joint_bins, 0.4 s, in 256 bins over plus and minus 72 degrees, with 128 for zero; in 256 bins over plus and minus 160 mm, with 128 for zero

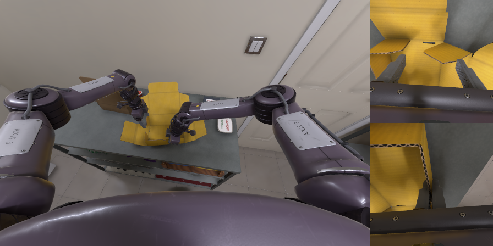R joints 81 9 -115 81 -43 -1 69, 458 83 52, 3 35 -94, -100 -3 -5, 3. L joints 83 30 -105 57 -71 14 29, 578 233 97, -7 -14 -99, 100 0 -7, 87. Torso joints 858. Base. Head -1 55. Camera 128 0 708, 57 -1 -82, -1 -100 0

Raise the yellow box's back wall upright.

128 128 128 127 128 128 128 0 128 132 130 135 128 125 131 200 128 128 128 128 128 128
